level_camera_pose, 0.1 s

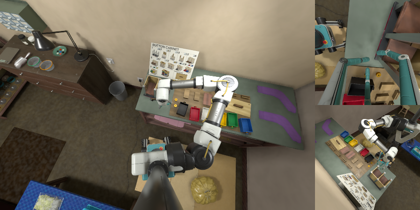R 46 958 369, 5 98 18, 52 -18 83, 42, tips 0 1 197, 35 20 199, -35 21 200. Base. Camera 1033, 0 94 35, 100 0 0
R512739342505598518552482583042t500500500i500500500m500500500 B500500500

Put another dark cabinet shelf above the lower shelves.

R527738332504599512582490556042
